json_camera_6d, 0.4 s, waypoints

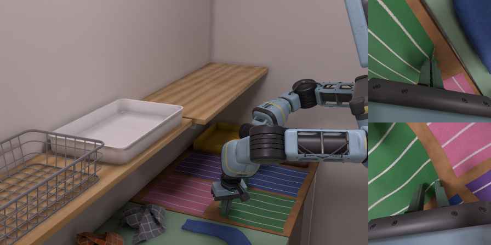R 216 244 1785, -18 97 17, -67 -25 71, 23. L 145 311 1628, -8 84 54, -96 8 -27, 2. Base. Camera 842, 0 -94 -33
{"right": {"position": [0.216, 0.244, 1.785], "rotation": [-0.725, -0.011, -0.688, -0.665, -0.246, 0.705], "gripper": 0.023}, "left": {"position": [0.145, 0.311, 1.628], "rotation": [0.270, 0.543, -0.795, -0.959, 0.081, -0.271], "gripper": 0.002}, "base": [0.000, 0.000, 0.000]}

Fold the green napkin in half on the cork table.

{"right": {"position": [0.217, 0.239, 1.791], "rotation": [-0.517, 0.083, -0.852, -0.849, -0.178, 0.498], "gripper": 0.038}, "left": {"position": [0.146, 0.312, 1.629], "rotation": [0.270, 0.543, -0.795, -0.959, 0.084, -0.269], "gripper": 0.003}, "base": [0.000, 0.000, 0.000]}
